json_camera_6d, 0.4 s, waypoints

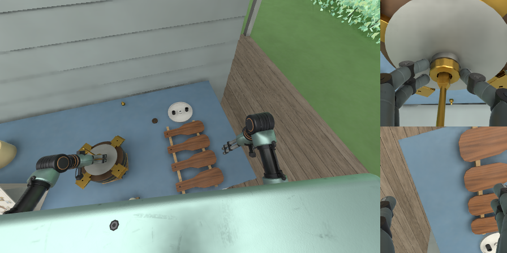R 237 106 714, 0 50 86, -99 9 -5, 126, tips 0 -75 146, 12 74 147, -12 74 147. L -476 163 773, 7 11 99, -100 0 7, 39, tips 0 30 145, 12 -27 146, -12 -27 146. Base. Camera 917, 0 -50 -87
{"right": {"position": [0.237, 0.106, 0.714], "rotation": [0.105, 0.860, -0.500, -0.995, 0.090, -0.053], "gripper": 0.126, "thumb": [0.000, -0.075, 0.146], "index": [0.012, 0.074, 0.147], "middle": [-0.012, 0.074, 0.147]}, "left": {"position": [-0.476, 0.163, 0.773], "rotation": [-0.012, 0.994, -0.109, -0.997, -0.004, 0.071], "gripper": 0.039, "thumb": [0.000, 0.030, 0.145], "index": [0.012, -0.027, 0.146], "middle": [-0.012, -0.027, 0.146]}, "base": [0.000, 0.000, 0.000]}

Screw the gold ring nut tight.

{"right": {"position": [0.237, 0.106, 0.714], "rotation": [0.105, 0.860, -0.500, -0.995, 0.090, -0.053], "gripper": 0.126, "thumb": [0.000, -0.075, 0.146], "index": [0.012, 0.074, 0.147], "middle": [-0.012, 0.074, 0.147]}, "left": {"position": [-0.477, 0.163, 0.772], "rotation": [-0.165, 0.982, -0.096, -0.976, -0.149, 0.156], "gripper": 0.017, "thumb": [0.000, -0.003, 0.132], "index": [0.012, -0.004, 0.139], "middle": [-0.012, -0.002, 0.137]}, "base": [0.000, 0.000, 0.000]}
